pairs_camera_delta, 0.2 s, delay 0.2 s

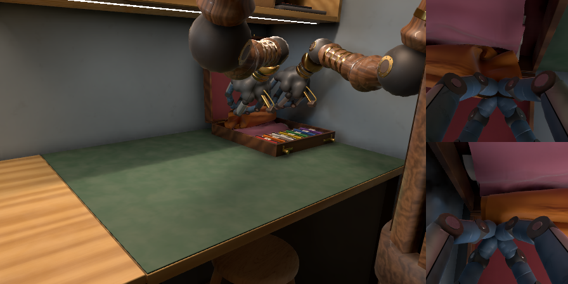R 233 -146 1311, -42 52 74, -86 -48 -16, 6, tips 0 -14 176, 9 0 174, 0 12 175, -11 1 175. L 88 -118 1196, -30 49 82, -31 76 -57, 7, tips 0 15 176, 13 2 176, -1 -12 175, -12 -1 175. Base. Camera 324, 3 -96 -28

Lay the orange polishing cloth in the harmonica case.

R: position x=+9 y=+19 z=-8 rotation rx=-3.0 ry=+0.6 rz=-2.2 grip=-6 thumb thumb_x=+0 thumb_y=+4 thumb_z=-2 index index_x=-3 index_y=+0 index_z=-2 middle middle_x=-1 middle_y=-4 middle_z=-2 ring ring_x=+5 ring_y=-1 ring_z=-3 | L: position x=+8 y=+18 z=-5 rotation rx=-3.1 ry=+0.6 rz=-2.1 grip=-7 thumb thumb_x=+0 thumb_y=-3 thumb_z=-2 index index_x=-7 index_y=-2 index_z=-4 middle middle_x=+1 middle_y=+5 middle_z=-3 ring ring_x=+6 ring_y=+1 ring_z=-3 | base forward=+0 left=+0 turn_left=+0.0
